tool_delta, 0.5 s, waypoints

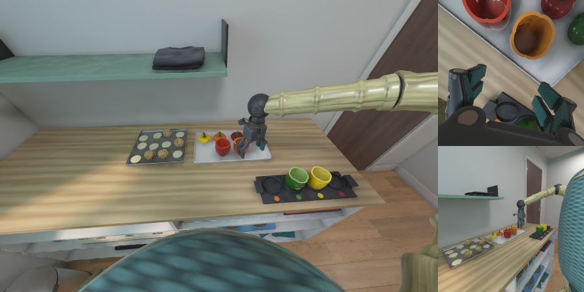R 148 503 469, 1 100 0, 90 -1 43, 97. Base. Head 11 45. Camera 1437, 0 71 70, 100 0 0

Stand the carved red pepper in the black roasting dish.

R550468505500501565500
